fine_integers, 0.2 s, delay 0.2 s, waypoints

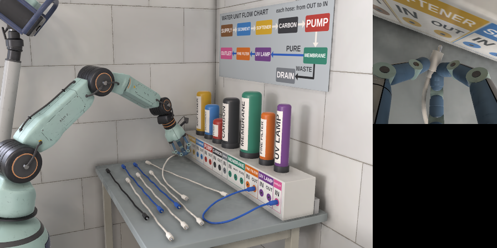R 649 263 56, 47 8 -88, -12 -98 -16, 6, tips 0 -15 145, 4 8 144, -6 7 142. Base. Camera 4 -1270 523, 39 90 -20, 92 -39 0
64927,26255,5580,-29180,2413,-7227,601,0,-1548,14492,429,764,14371,-574,665,14172,0,0,0

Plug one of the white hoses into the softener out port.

66269,26442,5488,-29239,2164,-7108,1613,0,887,13067,-1886,-1131,12159,1527,-830,12366,-8,-24,1
